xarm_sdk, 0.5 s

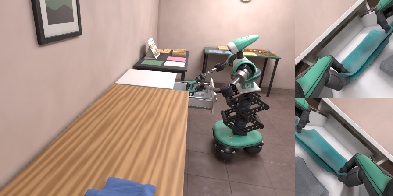R 573 -136 654, 22 6 -97, 95 22 23, 1, tips 16 32 125, 25 47 125, 4 50 126, -10 43 56, -22 41 51. L 575 102 655, 23 -5 -97, -94 25 -23, 4, tips 15 -30 125, 25 -48 125, 5 -50 126, -10 -43 56, -22 -42 51. Base. Camera 628 2297 1540, 16 -91 -39, -98 -19 3
right.set_servo_cartesian([573.2, -135.7, 654.3, 166.5, -0.6, 103.1])
right.set_gripper_position(8)
right.move_thumb(15.5, 32.4, 125.4)
right.move_index(24.5, 46.8, 124.5)
right.move_middle(3.7, 49.7, 125.7)
right.move_ring(-9.7, 43.1, 55.8)
right.move_little(-22.0, 41.5, 51.2)
left.set_servo_cartesian([574.5, 102.0, 654.6, -166.6, 0.8, -105.0])
left.set_gripper_position(35)
left.move_thumb(15.0, -30.0, 125.2)
left.move_index(25.2, -48.1, 125.0)
left.move_middle(4.6, -50.0, 125.6)
left.move_ring(-9.8, -43.2, 55.7)
left.move_little(-21.7, -41.7, 50.6)
base.move(0.0, 0.0, 0.0)

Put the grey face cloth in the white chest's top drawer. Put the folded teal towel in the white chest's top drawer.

right.set_servo_cartesian([566.6, -135.9, 642.5, 168.5, -0.4, 103.1])
right.set_gripper_position(0)
right.move_thumb(17.5, 57.2, 116.0)
right.move_index(20.9, 39.5, 121.0)
right.move_middle(4.9, 39.4, 119.9)
right.move_ring(-9.8, 42.7, 55.9)
right.move_little(-21.4, 40.7, 51.5)
left.set_servo_cartesian([567.5, 102.3, 641.6, -169.1, 0.8, -104.9])
left.set_gripper_position(0)
left.move_thumb(17.4, -55.3, 116.3)
left.move_index(20.6, -37.8, 120.9)
left.move_middle(5.5, -40.2, 119.5)
left.move_ring(-9.9, -42.8, 55.7)
left.move_little(-21.4, -41.7, 50.6)
base.move(0.1, 0.1, 0.0)
